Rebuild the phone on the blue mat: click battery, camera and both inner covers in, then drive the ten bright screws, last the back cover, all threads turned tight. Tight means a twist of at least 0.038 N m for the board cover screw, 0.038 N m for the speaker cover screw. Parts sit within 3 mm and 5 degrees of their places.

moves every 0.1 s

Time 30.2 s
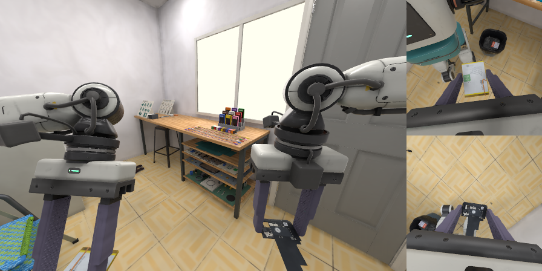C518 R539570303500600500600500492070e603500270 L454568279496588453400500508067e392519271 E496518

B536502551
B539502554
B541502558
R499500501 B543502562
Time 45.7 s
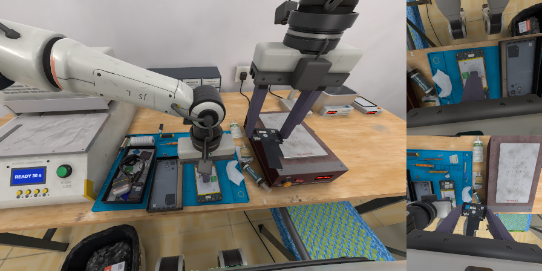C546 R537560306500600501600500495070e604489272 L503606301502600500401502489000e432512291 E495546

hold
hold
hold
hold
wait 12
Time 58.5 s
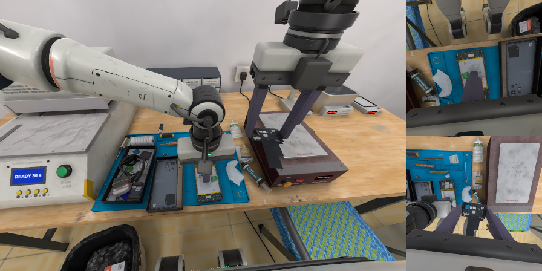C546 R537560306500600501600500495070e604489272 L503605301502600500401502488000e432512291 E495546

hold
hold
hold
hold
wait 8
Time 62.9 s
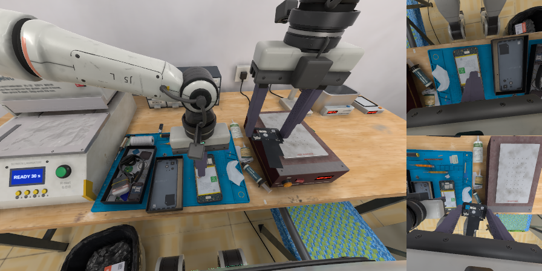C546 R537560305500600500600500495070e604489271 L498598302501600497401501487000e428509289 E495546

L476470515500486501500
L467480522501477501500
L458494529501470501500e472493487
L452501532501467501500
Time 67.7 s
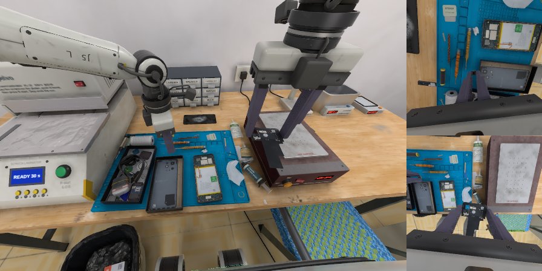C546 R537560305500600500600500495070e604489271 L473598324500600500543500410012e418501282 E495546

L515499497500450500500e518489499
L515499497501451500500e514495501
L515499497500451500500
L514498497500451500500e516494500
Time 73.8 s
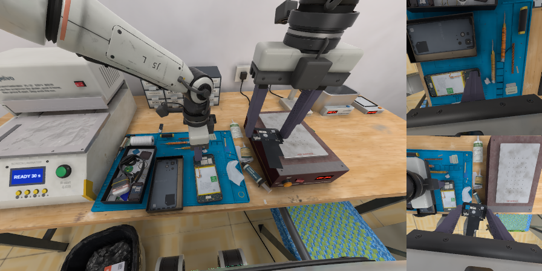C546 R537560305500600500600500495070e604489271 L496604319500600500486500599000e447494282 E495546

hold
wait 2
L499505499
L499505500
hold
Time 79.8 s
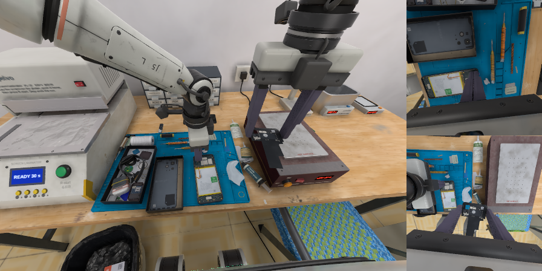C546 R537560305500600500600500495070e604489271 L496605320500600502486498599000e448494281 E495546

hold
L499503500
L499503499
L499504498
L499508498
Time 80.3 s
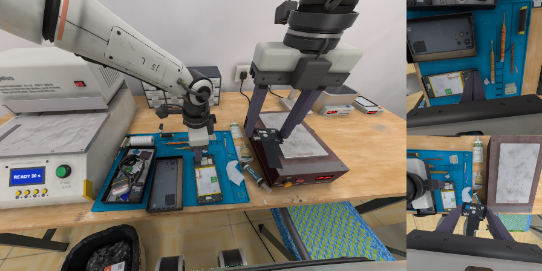C546 R537560305500600500600500495070e604489271 L496605320500600502486498599000e448494281 E495546

L498512497
L498516496
R500501501 L497521495
L497524495
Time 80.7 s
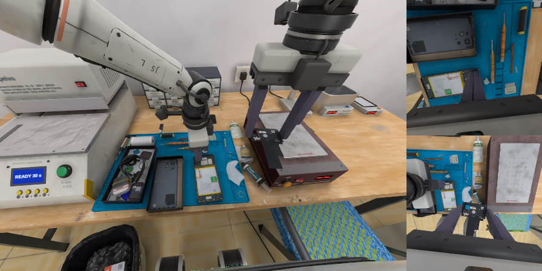C546 R537560306500600501600500495070e604489272 L496605320501600503486497599000e448494282 E495546

L497527494
L496528494
L500502502500500500500
hold
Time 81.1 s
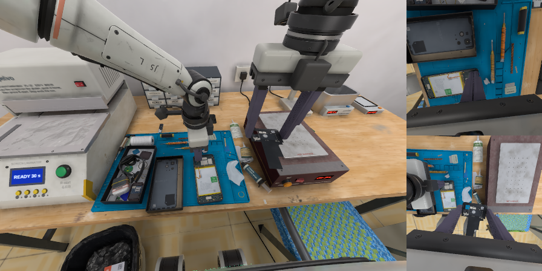C546 R537560305500600500600500495070e604489271 L496605320501600504486497599000e448493281 E495546

hold
L500503500500500500500
hold
R500501501
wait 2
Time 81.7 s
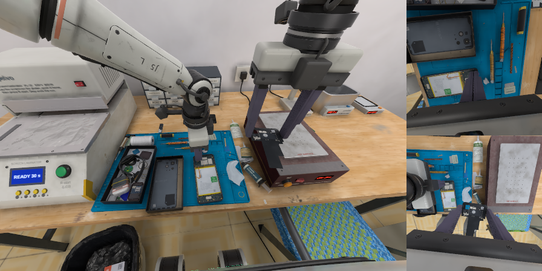C546 R537560305500600500600500495070e604489271 L496605320501600504486496599000e448493281 E495546

hold
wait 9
L499504499
L499505498
hold
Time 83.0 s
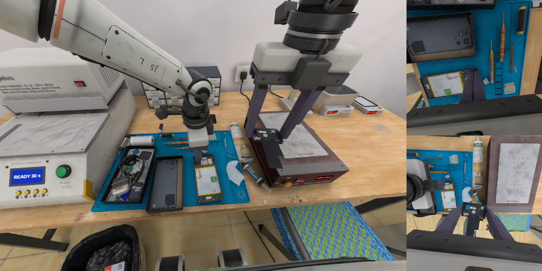C546 R537560305500600500600500495070e604489271 L496605320501600504486496599000e448493280 E495546

L499505499
L498505499
L497505498
hold
L497505497
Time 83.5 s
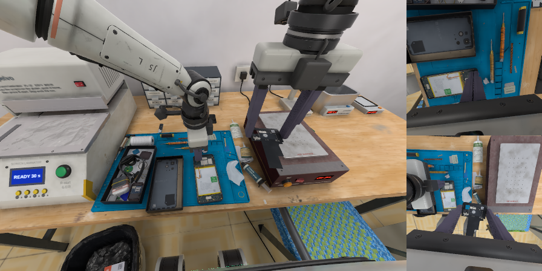C546 R537560305500600500600500495070e604489271 L496605320501600504486496599000e447493280 E495546

L498505496
L499505496
hold
L500505497
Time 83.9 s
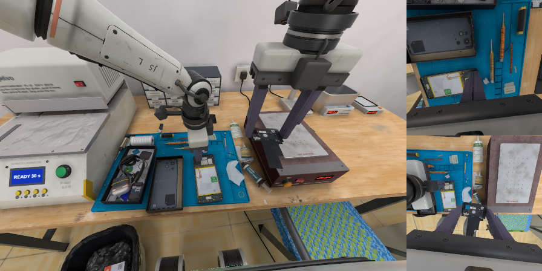C546 R537560305500600500600500495070e604489271 L496605320501600505486495599000e448493280 E495546

L500505498
hold
L499505499
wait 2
L499506498
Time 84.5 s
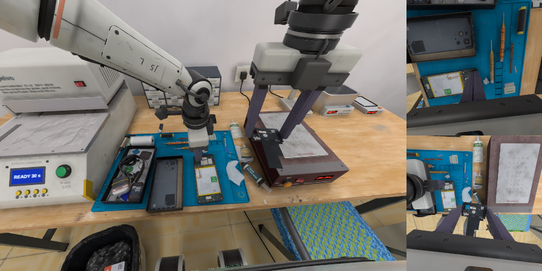C546 R537560305500600500600500495070e604489271 L496605320501600504486496599000e448493280 E495546

L498510497
L498514496
L497518495
L497523494
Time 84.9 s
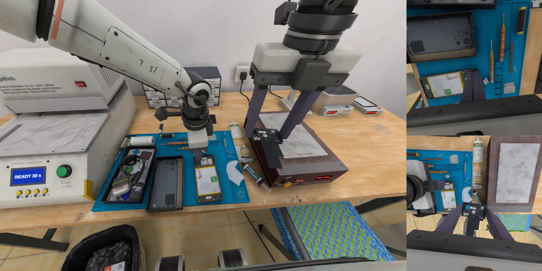C546 R537560306500600501600500495070e604489272 L496605320502600505486495599000e448493281 E495546

L497526494
L496529493
L496530493
L500502502499500500500
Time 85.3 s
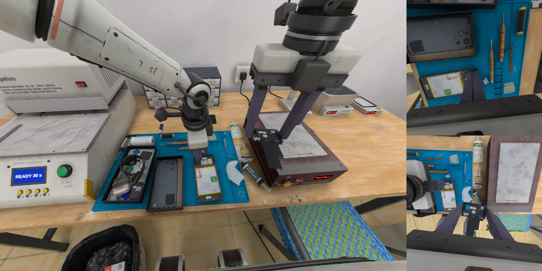C546 R537560306500600501600500495070e604489272 L496605321502600506486494599000e448493281 E495546

hold
hold
hold
hold
hold
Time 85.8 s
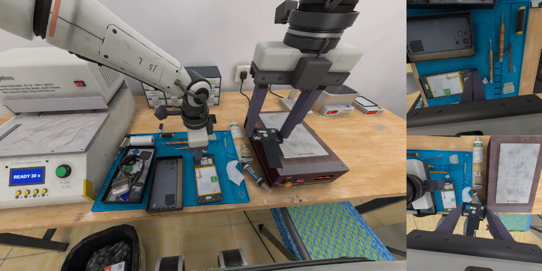C546 R537560305500600500600500495070e604489271 L496605321502600506486495599000e448492280 E495546

hold
hold
hold
hold
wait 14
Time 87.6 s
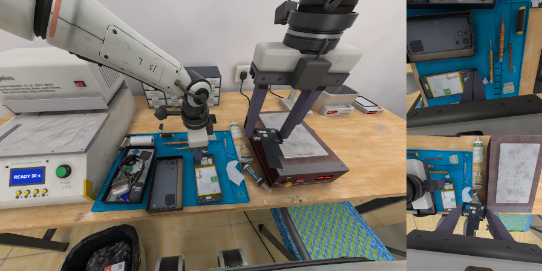C546 R537560305500600500600500495070e604489271 L496605321502600506486495599000e448492280 E495546

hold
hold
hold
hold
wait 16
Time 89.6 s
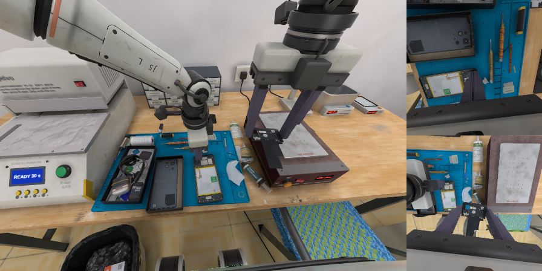C546 R537560305500600500600500495070e604489271 L496605321502600506486495599000e448492280 E495546

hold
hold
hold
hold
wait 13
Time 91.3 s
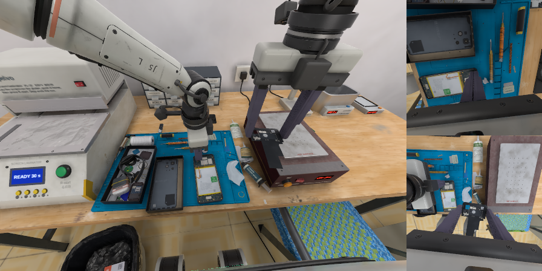C546 R537560305500600500600500495070e604489271 L496605321502600506486495599000e448492280 E495546

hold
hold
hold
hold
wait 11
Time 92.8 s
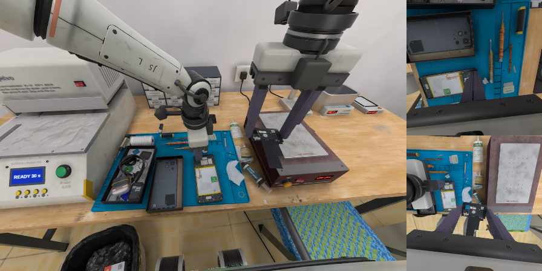C546 R537560305500600500600500495070e604489271 L496605321502600506486495599000e448492280 E495546

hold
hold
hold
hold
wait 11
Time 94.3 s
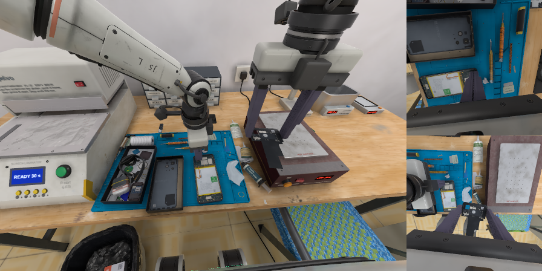C546 R537560305500600500600500495070e604489271 L496605321502600506486495599000e448492280 E495546

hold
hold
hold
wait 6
L500502500
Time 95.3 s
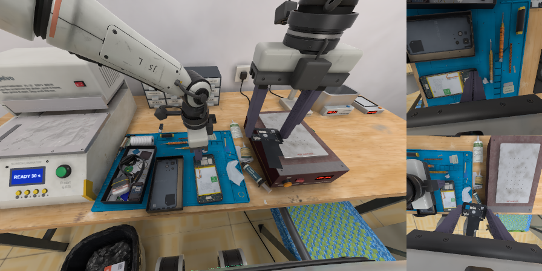C546 R537560305500600500600500495070e604489271 L496605321502600506486495599000e448492280 E495546

L500500500
L500496500
L500490500
L500482500
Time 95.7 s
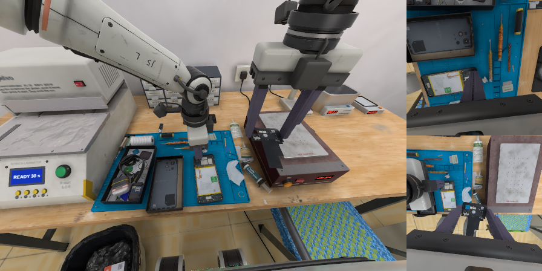C546 R537560305500600500600500495070e604489271 L496602320502600505486495599000e447491279 E495546

R497503500 L497478503500503500529
R484518501500497500500 L483484517500519500500
R470533501500495500500 L467494531499536501500e456524519
R462540502500494500500 L458500538498543501500e453534521
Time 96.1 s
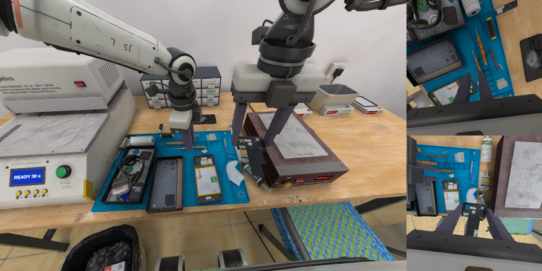C546 R528570306501600500600499500070e598489276 L487597329503600504522496597028e436495281 E495546

R462540501500494500500 L457501539499545501500
R463540501500494501500 L459500539500545501500
R463540501500494501500 L459499539500545502500
R463540501501494501500 L458499539500545502500
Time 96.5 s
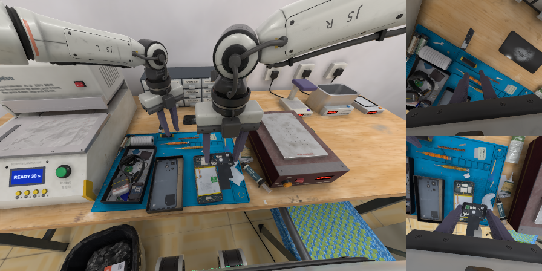C546 R512588306501600500600499509070e581492288 L468596346502600500579498561029e424508287 E495546

R465537501501494501500 L459500538500545502500
R477531501e473511513 L463505535501542501500
R490523501500499501500e486507507 L470511530501535501500
R497514501 L482517518501521501500
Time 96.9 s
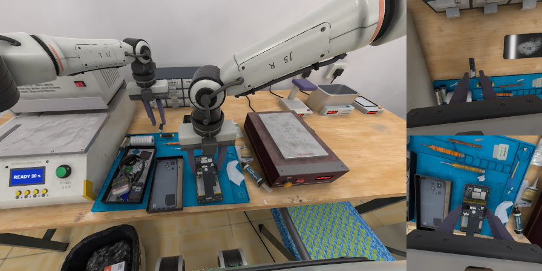C546 R503599306501600500599499514070e569497294 L454599359501600499599499514029e424520292 E495546

R500508501 L494520507
L500517502
R500501500 L501511500
hold
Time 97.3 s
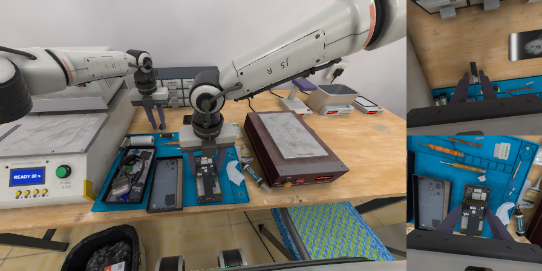C546 R503602306500600500599500514070e568498295 L452606361501600499600499507029e424525293 E495546

L500501500
hold
hold
R499501512500500500490
R497503524
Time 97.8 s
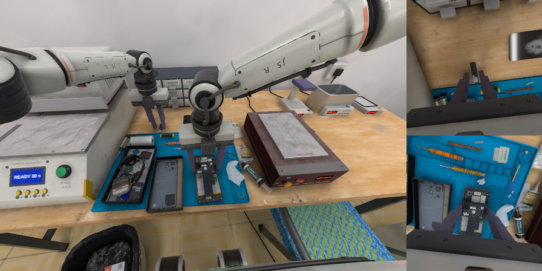C546 R503602308500600500599500514070e568499296 L452606361501600500600499507029e424525293 E495546

R497505526
R498505523
R499505513
R499504504
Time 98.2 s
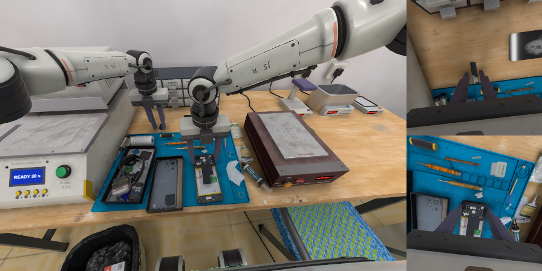C546 R502604317500600500599500514069e566504298 L452606361501600500600499507029e424525293 E495546

R499503500
R500502500
hold
R500500500500500500510
R500500500500500500506
hold
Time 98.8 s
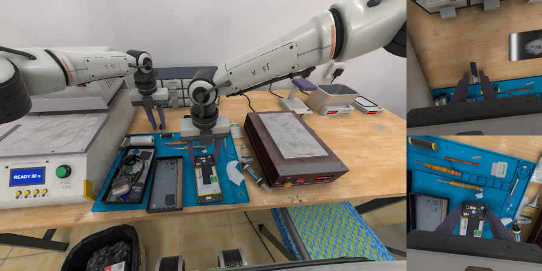C546 R502605318500600500599500514069e566504299 L452606361501600500600499507029e424525293 E495546

hold
hold
hold
R500499500500500500460
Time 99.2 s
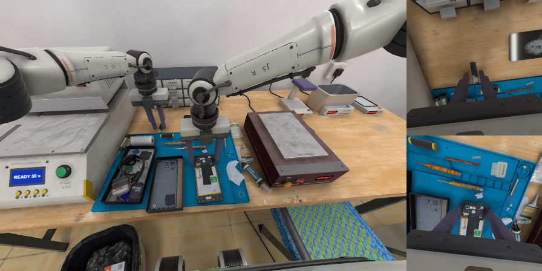C546 R502605318500600500599500514075e566504299 L452606361501600500600499507029e424525293 E495546

R501497500500500500460
R502496500500500500462
hold
R501499500
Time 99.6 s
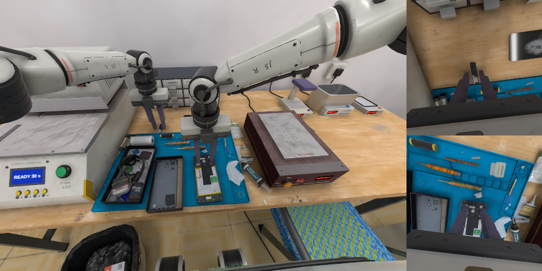C546 R502604318500600500599500514035e567503298 L452606361501600500600499507029e424525293 E495546

R501500500500500500465
hold
R500500500
hold
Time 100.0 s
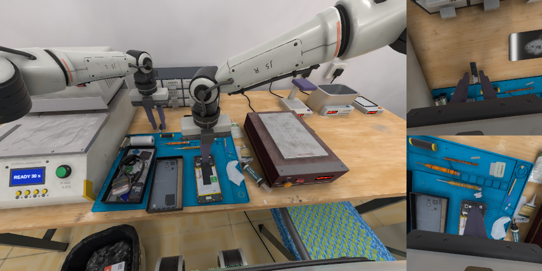C546 R502604318500600500599500514000e567503298 L452606361501600500600499507029e424525293 E495546

hold
R500502500
R500504500
R500505500
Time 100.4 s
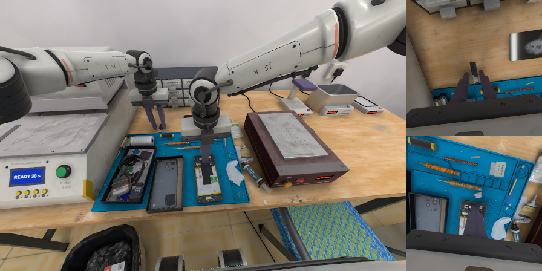C546 R502604318500600500599500514000e567504298 L452606361501600500600499507029e424525293 E495546

R500503500
hold
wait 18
R500502500
R500505499
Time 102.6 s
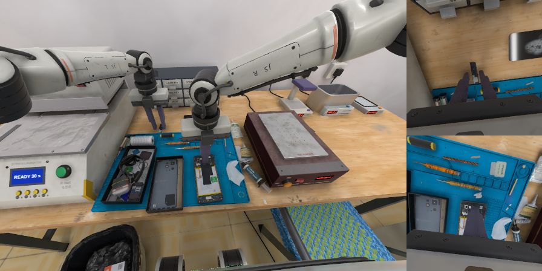C546 R502605318500600500599500514000e567504299 L452606361501600500600499507029e424525293 E495546

R501509498
R502512498
R502515497
R502517497
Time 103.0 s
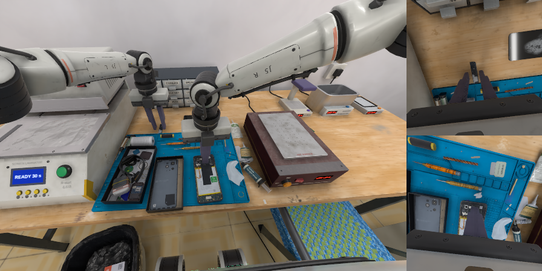C546 R502606318499600501599500514000e567504299 L452606361501600500600499507029e424525293 E495546

R503520496
R503521496
hold
R503522496498500501500
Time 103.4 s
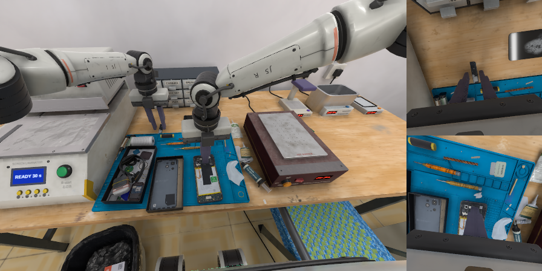C546 R502606318499600502599501514000e567504299 L452606361501600500600499507029e424525294 E495546

R503521496498500502500
R503522496499500500500
R503522496500500497500
R503522496499500495500
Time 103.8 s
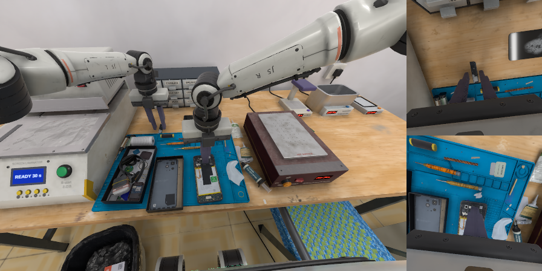C546 R502606318498600503599501514000e568504299 L452606361501600500600499507029e424525294 E495546

R503522496497500495500
R503522496496500498500
R503522496496500501500
R503523496498500501500
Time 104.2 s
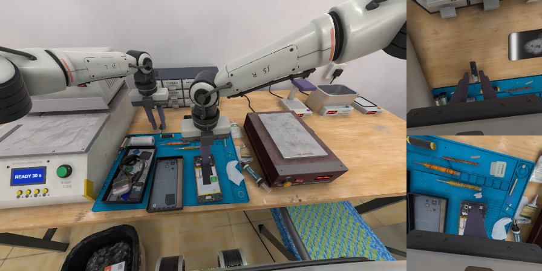C546 R502606318500600501599500514000e566505300 L452606361501600500600499507029e424525294 E495546

R503524495499500500500
hold
hold
R500501502500500500510
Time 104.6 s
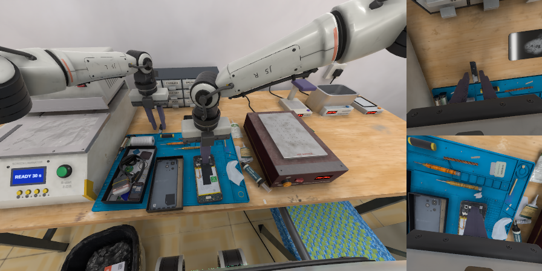C546 R502605318499600502599500514000e567504299 L452606361501600500600499507029e424525293 E495546

R500501502500500500505
hold
R500502499
hold
hold
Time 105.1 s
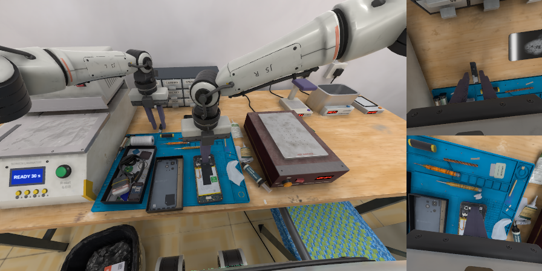C546 R502605318499600502599500514000e567504299 L452606361501600500600499507029e424525293 E495546

hold
hold
hold
hold
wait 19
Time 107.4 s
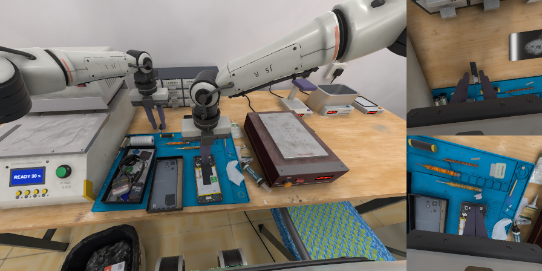C546 R502605318499600502599501513000e567504299 L452606361501600500600499507029e424525293 E495546

hold
hold
hold
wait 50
R501506498
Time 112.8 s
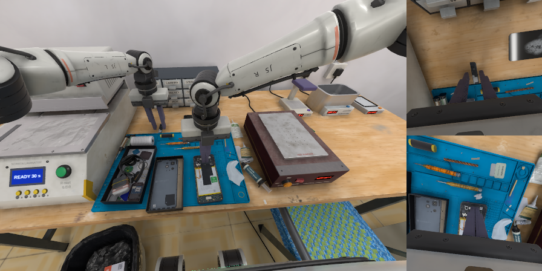C546 R502605318499600502599501513000e567504299 L452606361501600500600499507029e424525293 E495546

R502510498
R502514497
R503517496
R503520496
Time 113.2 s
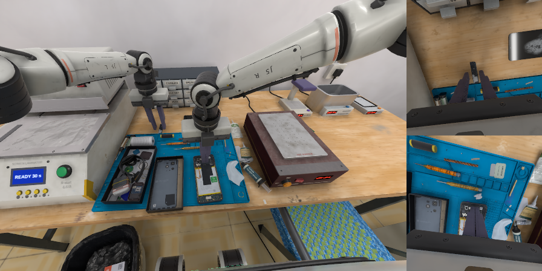C546 R502606319499600503599501513000e567504299 L452606361501600500600499507029e424525293 E495546

R503522495
R503524495
hold
R500501501500500500500
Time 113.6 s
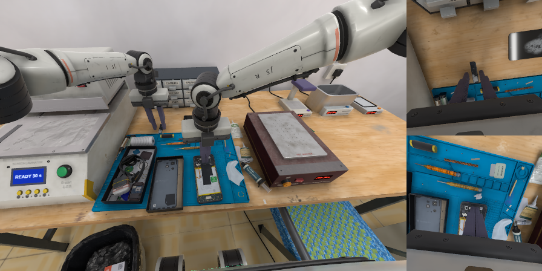C546 R502606319499600503599501514000e567504299 L452606361501600500600499507029e424525294 E495546

hold
hold
R500502500
hold
hold
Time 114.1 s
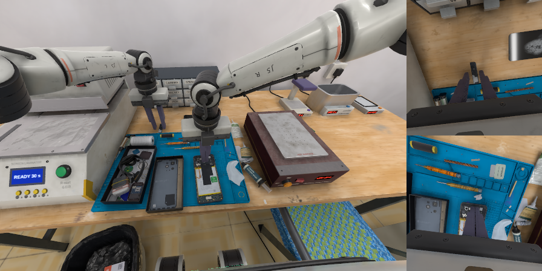C546 R502605319499600503599501513000e567504298 L452606361501600500600499507029e424525293 E495546

hold
hold
hold
L500501500
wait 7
L501501496500499500500
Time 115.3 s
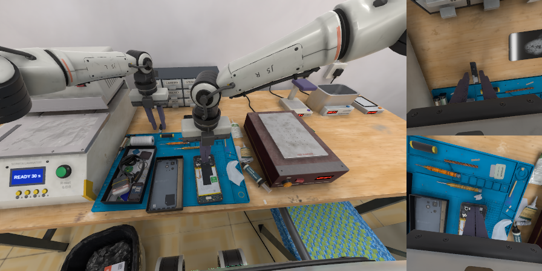C546 R502605319499600503599501513000e567504299 L452606361501600500600499507029e424525293 E495546

L502502491501498501500
L501504493
L501506498
hold
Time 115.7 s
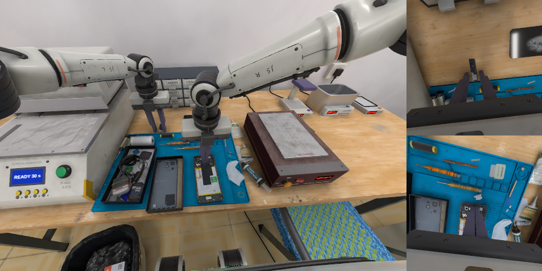C546 R502605319499600503599501513000e567504299 L453608358500600501600500509029e421523292 E495546

L500502500
hold
L500501500500500499471
hold
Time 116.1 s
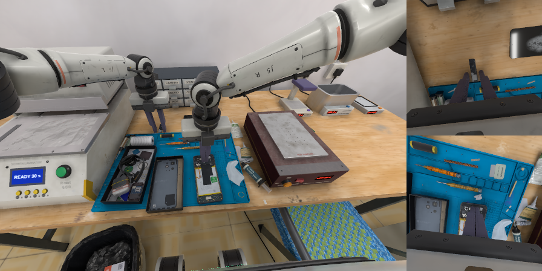C546 R502605319499600503599501513000e567504299 L453608358501600501600499509029e421524292 E495546

hold
hold
hold
hold
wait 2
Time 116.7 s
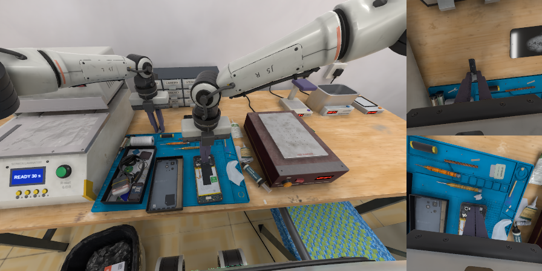C546 R502605319499600503599501513000e567504299 L453608358500600501600500509016e421524292 E495546

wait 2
L500501501
L500501503501500500500
L500501505
L500500506502500500500
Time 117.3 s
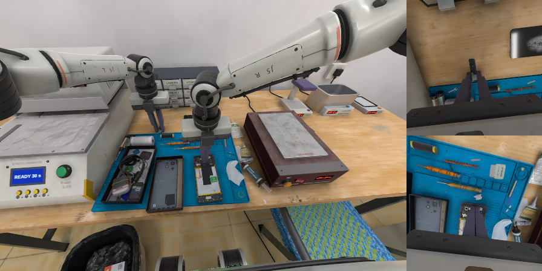C546 R502605319498600504599501513000e567504299 L453608359500600500600500509016e421524292 E495546

L500500508503500500500
L499501509504500500500
R500502499499500500500 L498501510
L497501510504499500500
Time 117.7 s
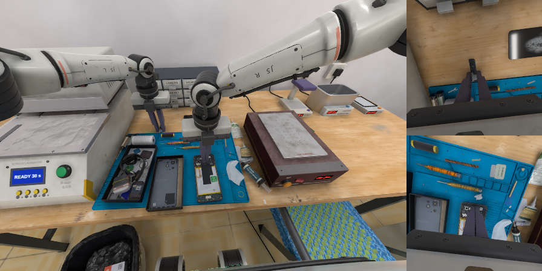C546 R502605319499600504599501513000e567504299 L453608360500600502600500508016e422524293 E495546

L497501510
hold
L496501510
hold
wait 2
